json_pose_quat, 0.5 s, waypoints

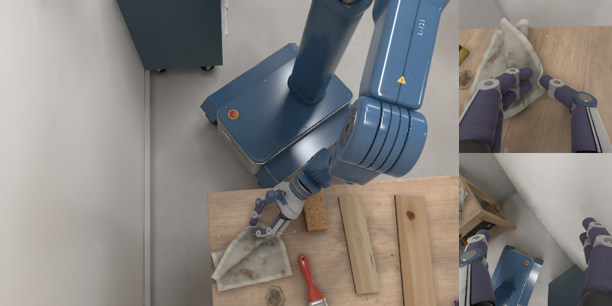R 536 -232 1123, 48 33 -81, 40 -91 -14, 126, tips 0 -75 146, 12 74 147, -12 74 147. L 505 383 778, 78 2 -63, -25 -91 -33, 11, tips 0 15 145, 12 -12 147, -12 -12 147. Camera 637 442 1721, -19 -26 -95, -81 59 0
{"right": {"position": [0.536, -0.232, 1.123], "rotation": [0.126, -0.935, -0.175, -0.280], "gripper": 0.126, "thumb": [0.000, -0.075, 0.146], "index": [0.012, 0.074, 0.147], "middle": [-0.012, 0.074, 0.147]}, "left": {"position": [0.505, 0.383, 0.778], "rotation": [0.099, -0.883, 0.189, -0.418], "gripper": 0.011, "thumb": [0.000, 0.015, 0.145], "index": [0.012, -0.012, 0.147], "middle": [-0.012, -0.012, 0.147]}}

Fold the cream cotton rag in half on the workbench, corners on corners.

{"right": {"rotation": [0.125, -0.936, -0.175, -0.280]}, "left": {"position": [0.506, 0.389, 0.778], "rotation": [0.126, -0.873, 0.236, -0.409], "gripper": 0.000, "thumb": [0.000, 0.006, 0.145], "index": [0.012, -0.001, 0.147], "middle": [-0.012, -0.003, 0.147]}}
